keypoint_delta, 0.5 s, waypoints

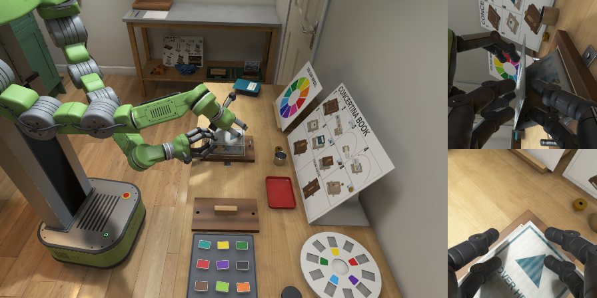R 54 625 792, 44 76 47, 73 -1 -68, 50, tips 18 -33 147, 18 33 146, -18 33 147, -18 -33 147. L -27 652 749, 89 7 44, 0 99 -14, 16, tips 18 16 146, 18 -15 146, -18 -16 146, -18 15 146. Base. Camera 1539, 2 68 73, 100 -3 0

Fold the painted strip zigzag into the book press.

R500500500497500503503500497t500500500i500501500m500500500r500500500 L483496493501505499501496500t500501500i500499500m500499500r500501500 B500500500
